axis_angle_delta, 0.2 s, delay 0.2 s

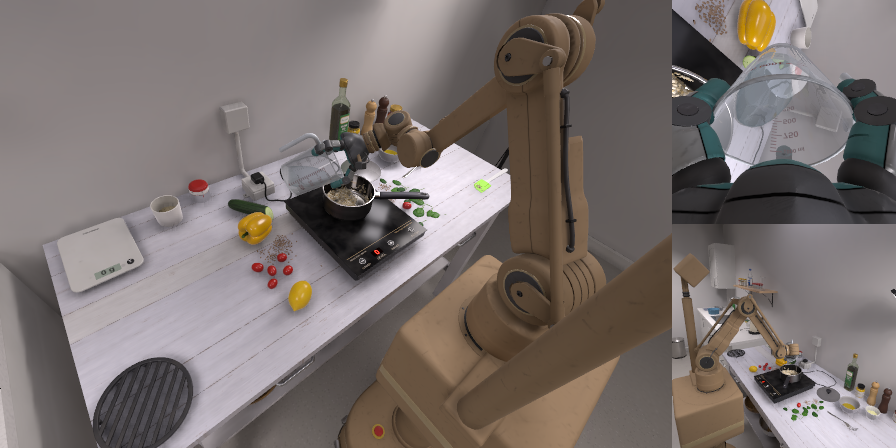R 619 9 234, 47 72 -50, 73 0 68, 109, tips 0 -65 120, 56 32 120, -56 32 120. Camera 56 505 755, 49 -49 -72, -63 -77 9

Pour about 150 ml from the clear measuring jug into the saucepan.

position: -0.4 -0.8 -0.9; rotation: 0.86 -0.52 0.00 10.1; gripper: 9.4; thumb: 0.0 2.0 0.0; index: -3.0 -1.4 -0.3; middle: 3.0 -1.5 -0.3
